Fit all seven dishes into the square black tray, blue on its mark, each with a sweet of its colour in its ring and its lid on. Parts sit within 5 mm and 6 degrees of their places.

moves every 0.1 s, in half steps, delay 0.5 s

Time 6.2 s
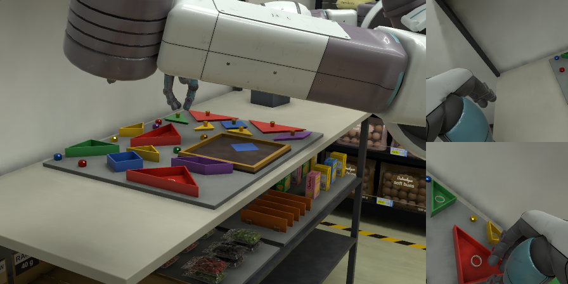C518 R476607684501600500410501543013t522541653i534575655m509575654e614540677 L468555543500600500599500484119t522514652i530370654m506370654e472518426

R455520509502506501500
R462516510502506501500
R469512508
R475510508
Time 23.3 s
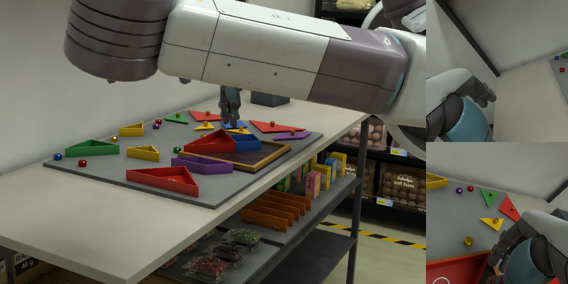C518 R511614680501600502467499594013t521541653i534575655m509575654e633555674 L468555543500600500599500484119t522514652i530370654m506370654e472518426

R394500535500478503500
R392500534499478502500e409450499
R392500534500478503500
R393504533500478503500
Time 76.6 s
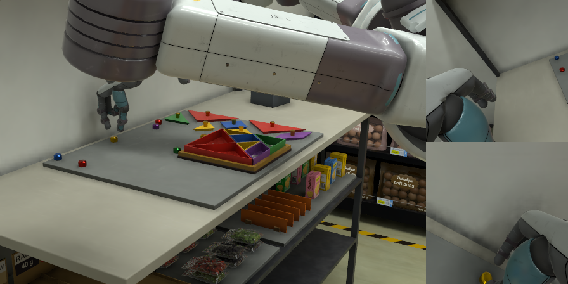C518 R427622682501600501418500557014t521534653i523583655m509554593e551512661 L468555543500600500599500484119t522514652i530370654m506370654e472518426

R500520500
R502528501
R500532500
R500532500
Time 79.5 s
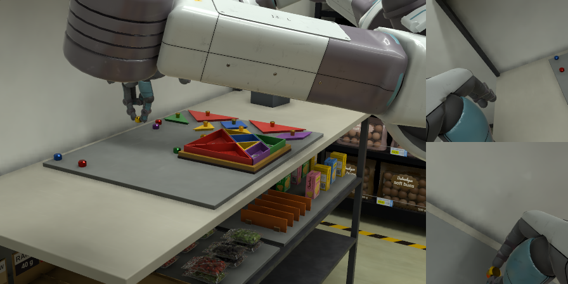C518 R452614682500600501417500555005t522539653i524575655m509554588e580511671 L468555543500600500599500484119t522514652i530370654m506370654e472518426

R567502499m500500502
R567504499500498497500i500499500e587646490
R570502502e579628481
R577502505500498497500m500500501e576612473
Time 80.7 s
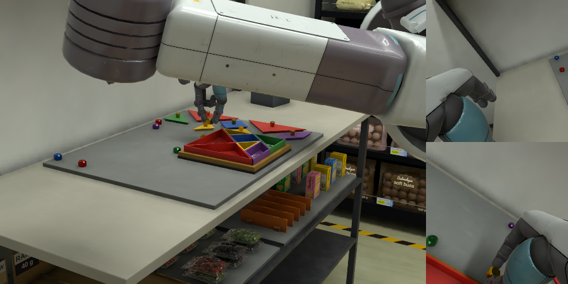C518 R505615682500600500414500552005t522539653i524575655m509554591e642579665 L468555543500600500599500484119t522514652i530370654m506370654e472518426

hold
hold
hold
R501504498500498500500
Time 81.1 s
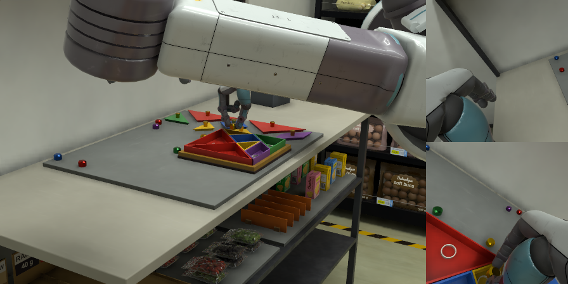C518 R519619682501600500414500551005t522539653i524575655m509554591e653589657 L468555543500600500599500484119t522514652i530370654m506370654e472518426

R500508497
R498510499
R499510502
R500510500
R500510500
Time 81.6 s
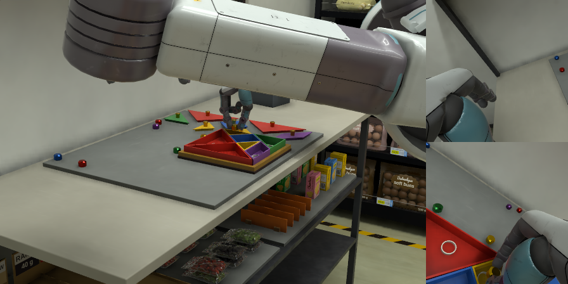C518 R519619682501600500414501551005t522539653i524575655m509554592e653589657 L468555543500600500599500484119t522514652i530370654m506370654e472518426

hold
hold
hold
hold
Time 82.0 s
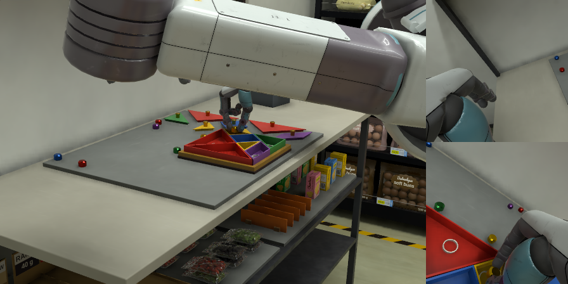C518 R519621682501600500414501550005t522539653i524575655m509554592e653590656 L468555543500600500599500484119t522514652i530370654m506370654e472518426

hold
R503498500
hold
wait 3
Rt499500500i500500499
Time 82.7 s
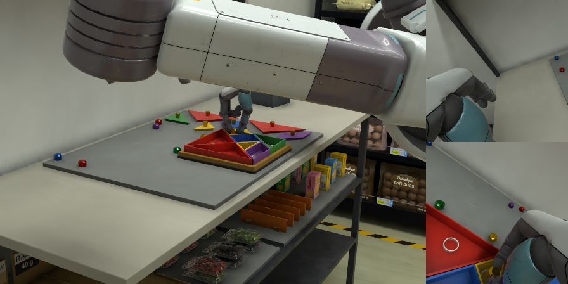C518 R519622682501600500414501550005t522539653i524575655m509554592e653590656 L468555543500600500599500484119t522514652i530370654m506370654e472518426

Rt500497500i500504500m500500501
Rt499496500i499506500
Rt500496500
hold
hold
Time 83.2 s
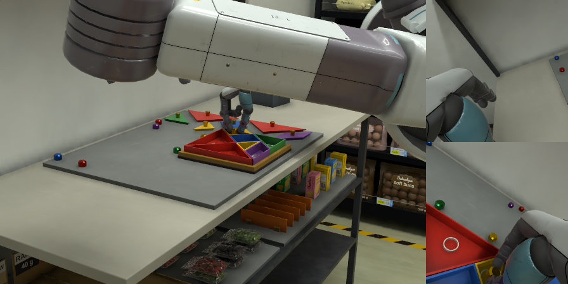C518 R519621682501600500414501550005t522539653i524575655m509554592e653590656 L468555543500600500599500484119t522514652i530370654m506370654e472518426

hold
R498498499
R495482503500502500500e494484510
R487464510500504500500
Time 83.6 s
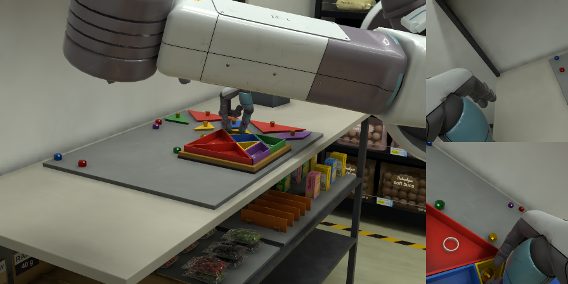C518 R519621682501600500414501550012t521535654i523581655m509554592e653590656 L468555543500600500599500484119t522514652i530370654m506370654e472518426

R465458528500510500500
R443468546500516500500
R422484560500522500500
R414496566500522500500
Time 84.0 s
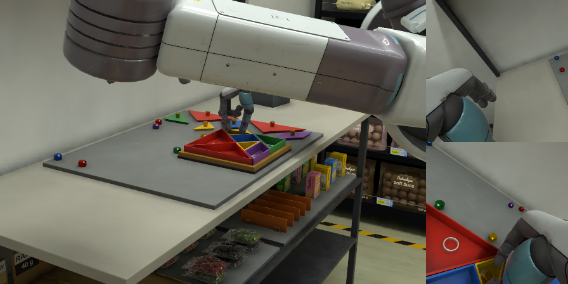C518 R519621682501600500414501551013t521535654i523581655m509554592e653589657 L468555543500600500599500484119t522514652i530370654m506370654e472518426

R410500568502522501500e417408550
R413500568502522501500e417388548
R424498559502520501500
R433500551502518501500
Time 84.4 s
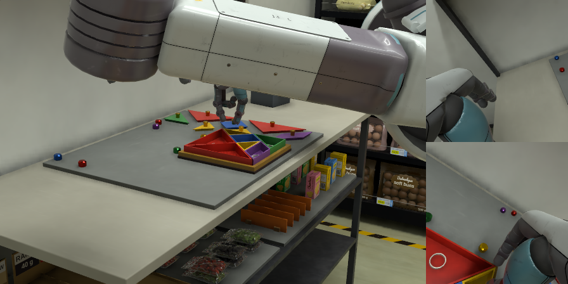C518 R511614688501600500418501557013t521534654i523581655m509554592e643580665 L468555543500600500599500484119t522514652i530370654m506370654e472518426

R440500549502518501500
R442500550502516501500
R440500549502516501500
R435504552502518501500
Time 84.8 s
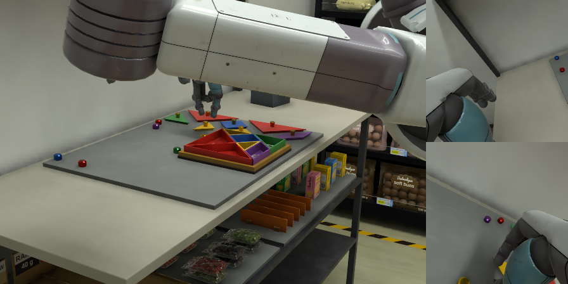C518 R496614700502600500427501568013t521534654i523581655m509554593e630565673 L468555543500600500599500484119t522514652i530370654m506370654e472518426

R427508558502520501500
R420514563502522501500
R420524563502522501500
R429530555502520501500
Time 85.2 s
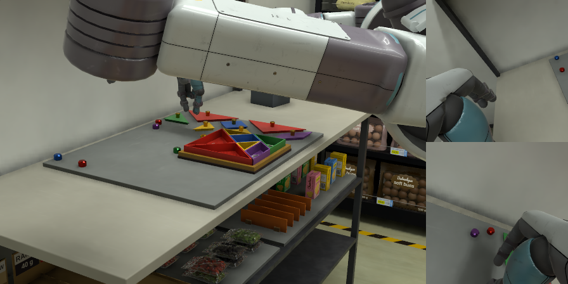C518 R482614712502600500436501577013t521534654i523581655m509554593e608531677 L468555543500600500599500484119t522514652i530370654m506370654e472518426

R445532543502516501500
R464524530503510500500
R483514514
R496504505502502501500
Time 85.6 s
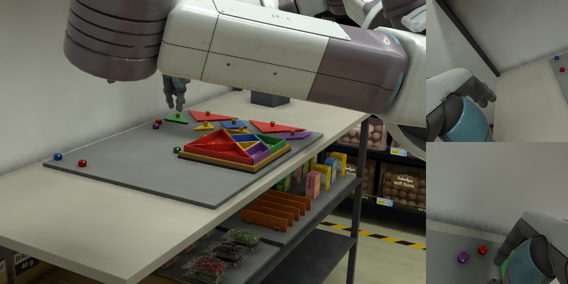C518 R467615724501600500448501585013t521534654i523581655m509554593e581516673 L468555543500600500599500484119t522514652i530370654m506370654e472518426

hold
R502500501
Rt500501500
R502510501t500499500i500502500
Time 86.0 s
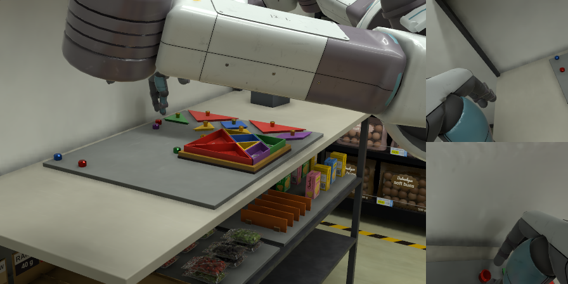C518 R457621732502600500456501590013t521534654i523581655m509554593e566517669 L468555543500600500599500484119t522514652i530370654m506370654e472518426

R502520501
R502530501i500501500
R499534502
R500532500
